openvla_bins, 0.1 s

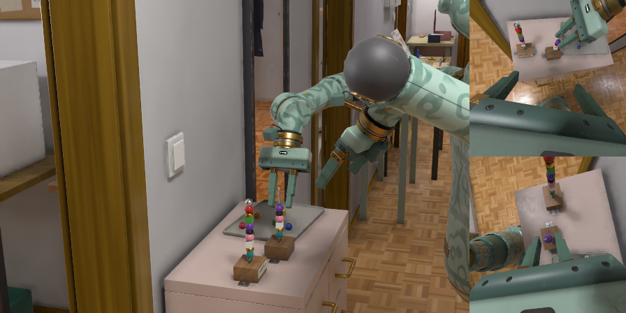R 101 101 1511, -13 97 -20, -95 -6 31, 28. L 208 35 1359, -41 71 58, 66 -21 72, 110. Camera 617, -2 -96 -26

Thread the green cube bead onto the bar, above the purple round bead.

131 125 140 128 121 126 54 128 128 128 128 128 128 255
